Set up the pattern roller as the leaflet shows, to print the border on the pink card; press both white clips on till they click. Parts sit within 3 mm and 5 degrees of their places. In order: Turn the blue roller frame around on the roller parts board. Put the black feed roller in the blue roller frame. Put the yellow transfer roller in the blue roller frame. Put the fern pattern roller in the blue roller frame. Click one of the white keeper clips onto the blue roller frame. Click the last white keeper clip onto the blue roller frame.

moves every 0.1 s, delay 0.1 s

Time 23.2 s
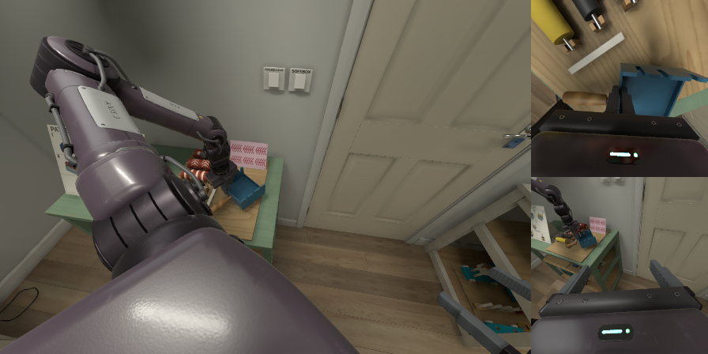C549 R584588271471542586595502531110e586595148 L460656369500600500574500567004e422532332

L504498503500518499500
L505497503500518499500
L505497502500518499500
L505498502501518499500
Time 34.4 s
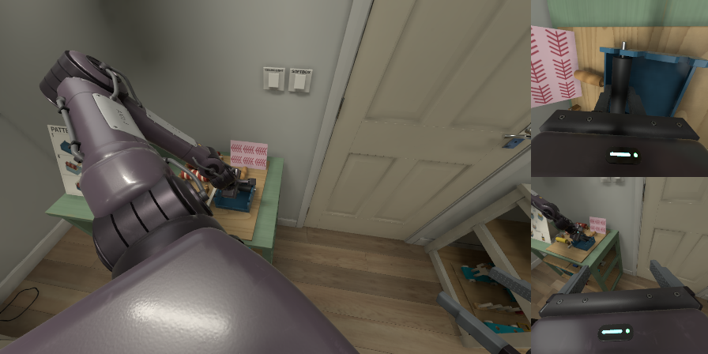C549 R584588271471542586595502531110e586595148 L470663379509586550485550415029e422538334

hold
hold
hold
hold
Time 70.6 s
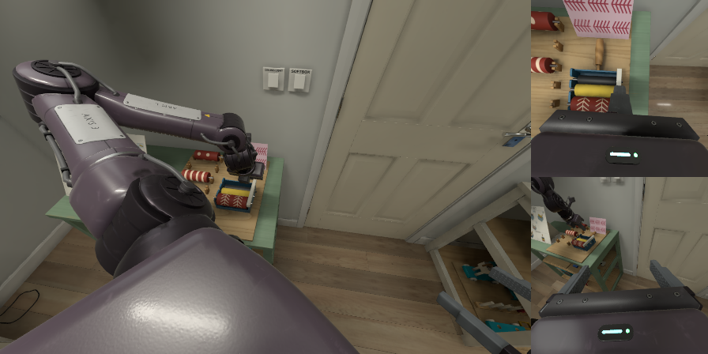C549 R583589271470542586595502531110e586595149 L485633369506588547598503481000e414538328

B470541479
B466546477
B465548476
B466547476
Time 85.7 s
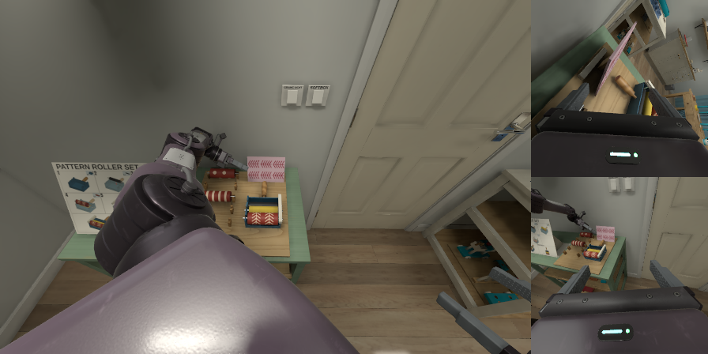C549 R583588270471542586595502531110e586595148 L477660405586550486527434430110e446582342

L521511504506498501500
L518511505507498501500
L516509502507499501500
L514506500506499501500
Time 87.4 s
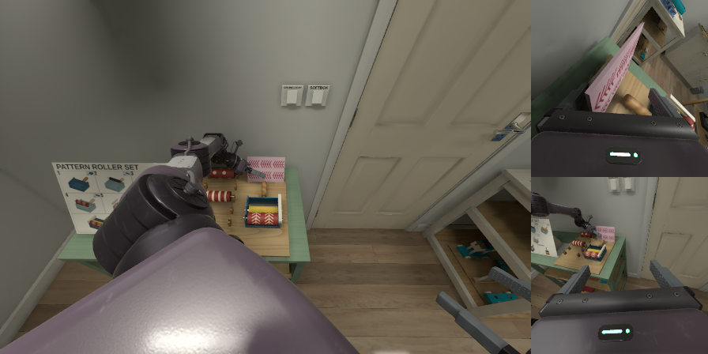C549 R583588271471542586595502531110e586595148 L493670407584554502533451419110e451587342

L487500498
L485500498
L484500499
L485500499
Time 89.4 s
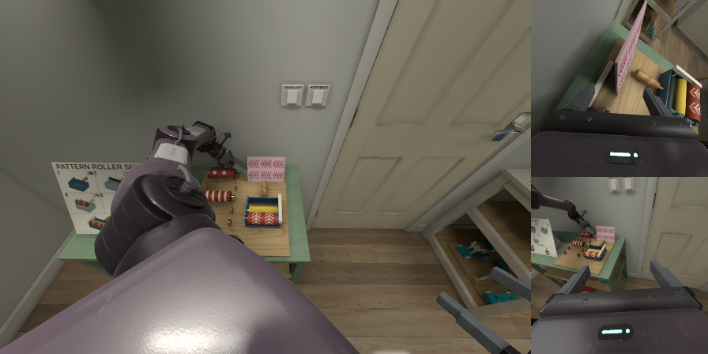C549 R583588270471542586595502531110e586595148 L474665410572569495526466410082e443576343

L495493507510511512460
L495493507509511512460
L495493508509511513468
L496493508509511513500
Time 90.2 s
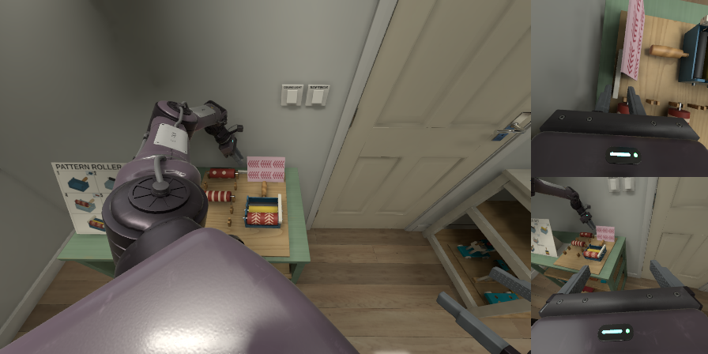C549 R583588270471542586595502531110e586595148 L469660418542591498501497400028e445564347

hold
hold
hold
hold
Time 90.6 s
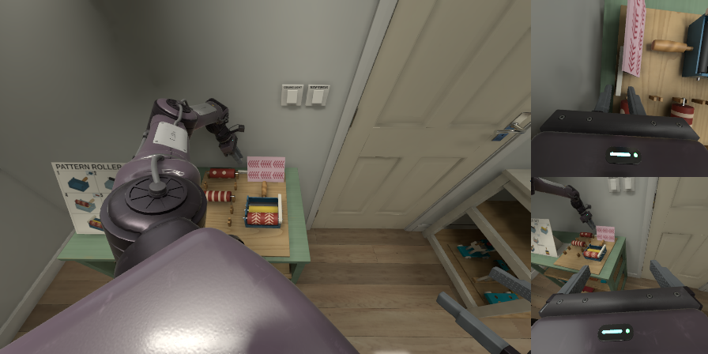C549 R583588270471542586595502531110e586595148 L469660419538592499498500400028e445563347

L506510498500501500494
L511522497
L514530497500502500500
L514531498
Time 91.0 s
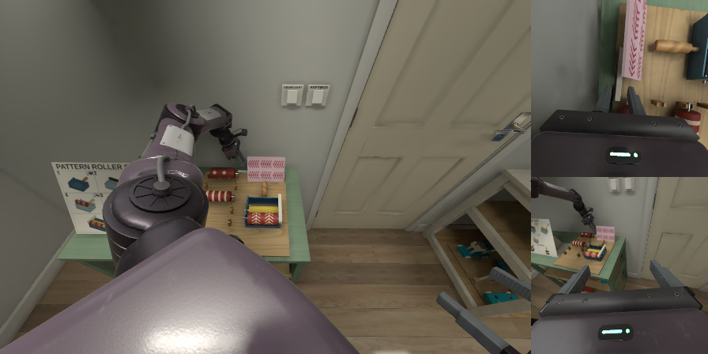C549 R583588270471542586595502531110e586595148 L472667419538592498497499400028e448566348

L513527498e527527498
L510522498e524525496
L507516498
L504511498
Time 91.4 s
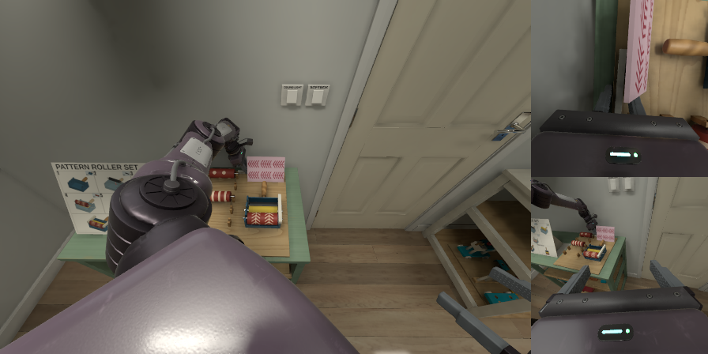C549 R583588270471542586595502531110e586595148 L477678418538592498496499400023e459577347

L502504498
hold
L500498498
L500499498500500500484
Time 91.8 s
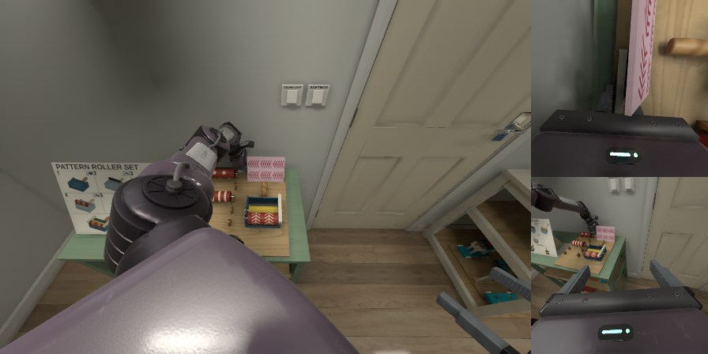C549 R583588270471542586595502531110e586595148 L478681418538592498496500400022e462581346

hold
hold
hold
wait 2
L493489499
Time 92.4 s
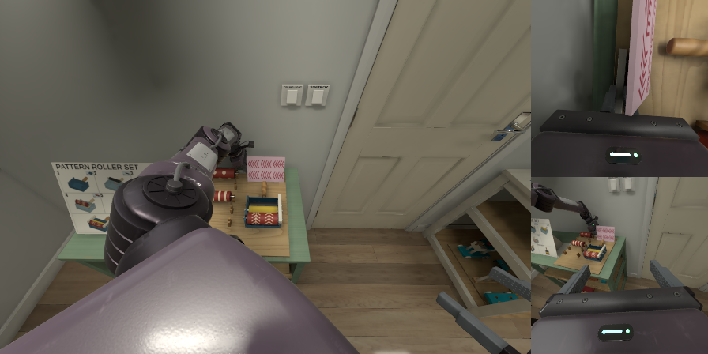C549 R583588270471542586595502531110e586595148 L478681419538592498496500400013e462581346

L485479500
L475469501
L469466499
L461472496
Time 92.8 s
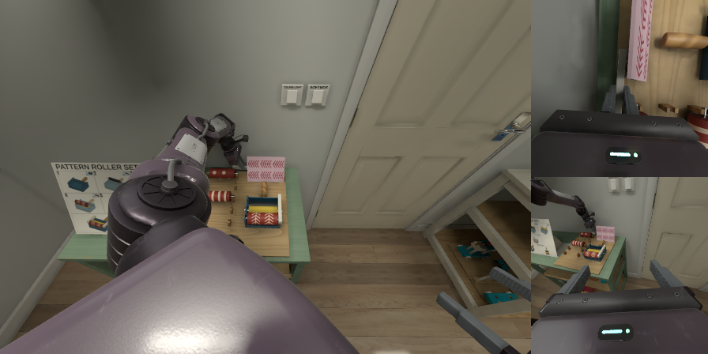C549 R583588270471542586595502531110e586595148 L470671419538592498496500400013e455574347

L457483493500498499500
L467489485498491498500
L481489478497485498500
L488487475497483497500
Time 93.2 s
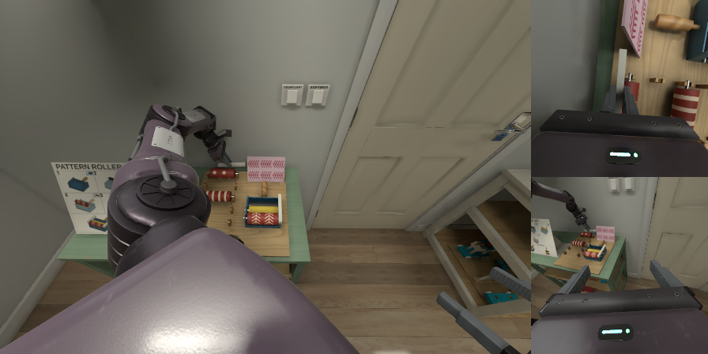C549 R583588270471542586595502531110e586595147 L455665415540592500505498400013e441566345

L490486473497483497500
L494489471497483497500
L497493471497483497500
L501496470496482496500
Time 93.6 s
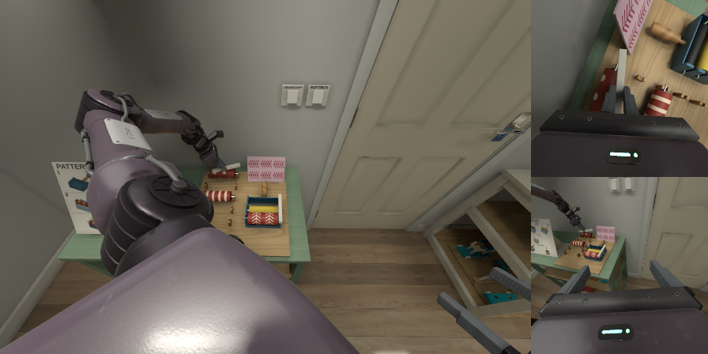C549 R584588270471542586595502531110e586595148 L452660404542590507531493405013e422553335

L503498470496482496500
L504499469497483497500e481489479
L505499469497483497500e483489479
L507498469497482497500e487490482
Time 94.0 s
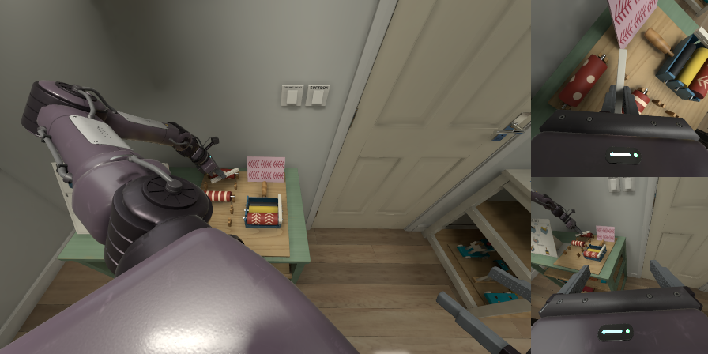C549 R584589271471542586595502531110e586595148 L453659391544589515555487417013e412546326

L507499470496483497500e487492481
L511498472497483497500e489495483
L514500473497483497500
L515499474496483497500
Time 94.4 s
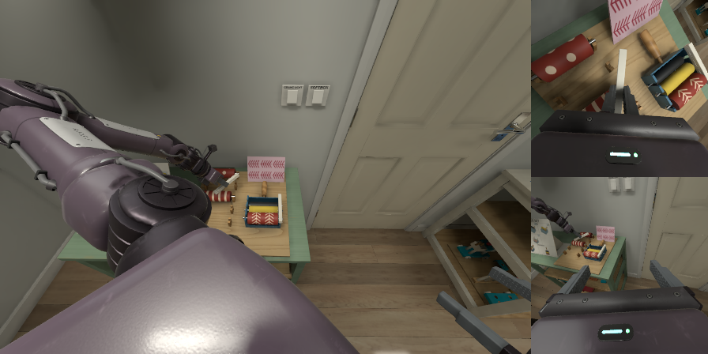C549 R584588271471542586595502531110e586595148 L457659379543588522574480436013e407541318

L515499474496482497500
L516500475497482497500
L517500476497483497500
L519502477497483497500
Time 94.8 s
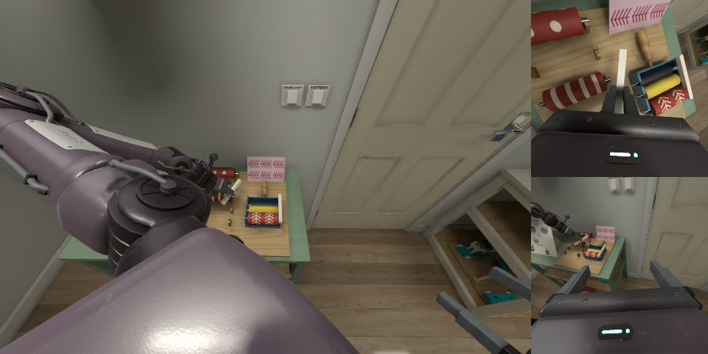C549 R584588271471542586595502531110e587595148 L464659369540587529587473459013e404540313

L521504478497483497500e500508502
L523505480497483497500e502512506
L522505482497484498500
L518504485498486498500
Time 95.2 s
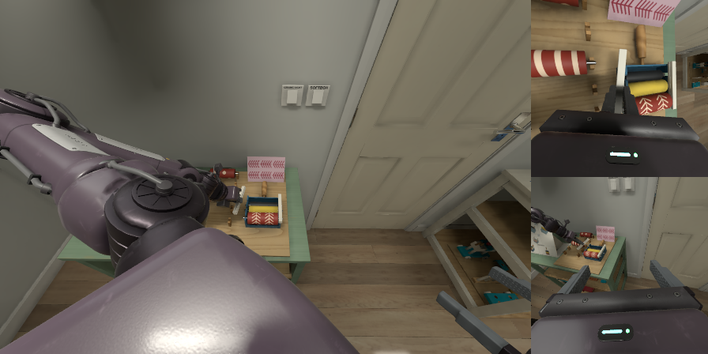C549 R584588271471542586595502531110e586595148 L474661360535587535593468485013e404543314

L513503489498490498500
L507501494499495499500
L502500498
hold
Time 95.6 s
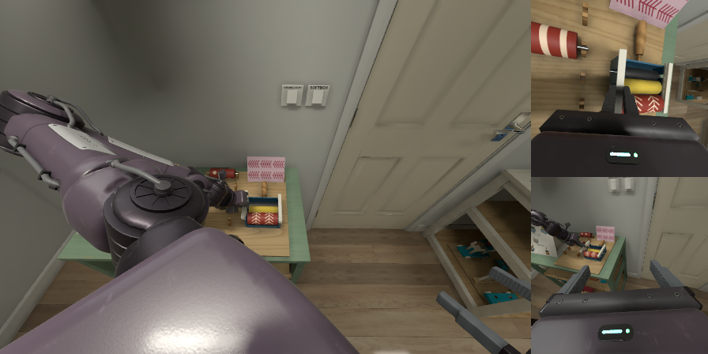C549 R584588271471542586595502531110e586595148 L479663356532587537594466498013e406546318

hold
hold
hold
L499500499
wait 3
L500505499
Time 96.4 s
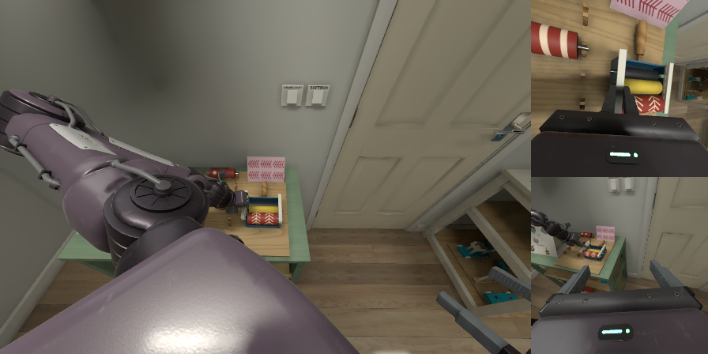C549 R584588271471542586595502531110e586595148 L478663356532587537594466497013e406546318

L501511499500499500500
L501509499
L500504500
L501500499
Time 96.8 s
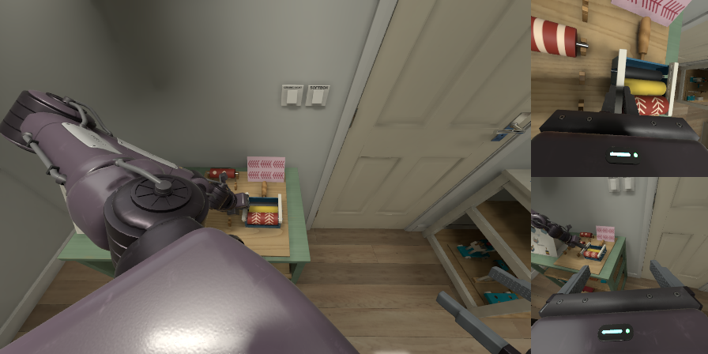C549 R584588271471542586595502531110e586595148 L479667356532587537594466498013e408547321

L503500498500500501500
L503500498500500507500
L503500499500500512500
L503501499500500515500
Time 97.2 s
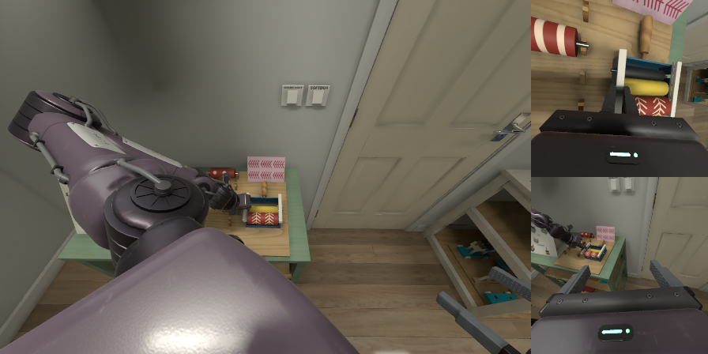C549 R584588271471542586595502531110e587595148 L480667356525589538596473498013e409548323

L502501499501500515500
L502502499501501514500
L501502500500501513500
L501505500500501508500
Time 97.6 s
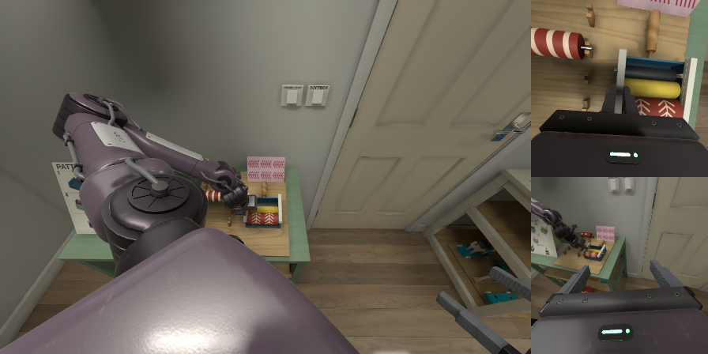C549 R584588271471542586595502531110e586595148 L480668356505592538600496498013e416552330

L500507500
L499510499499500500500
L499513499497500499500
hold
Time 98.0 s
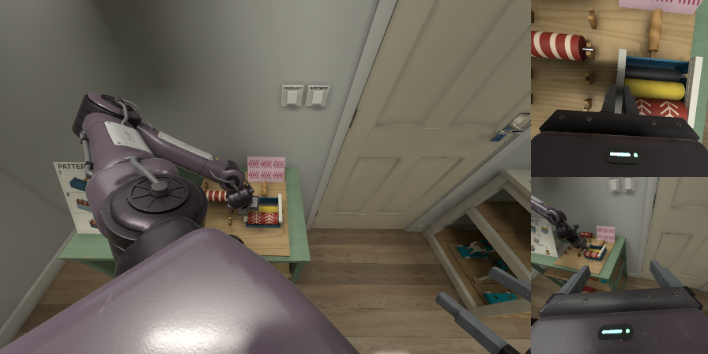C549 R584588271471542586595502531110e586595150 L480668358500592539600500498013e420555336

hold
hold
L500508499498500500500
L499504499499500500500
L499501499
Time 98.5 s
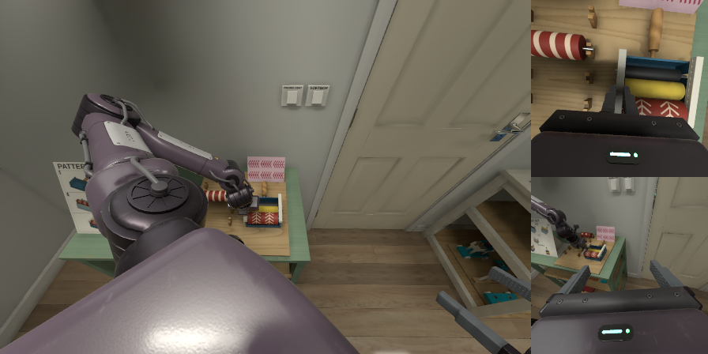C549 R584588271471542586595502531110e586595149 L480668357500592539600500498013e420554335

L499499499500500500510
L500499499500500500508
hold
hold
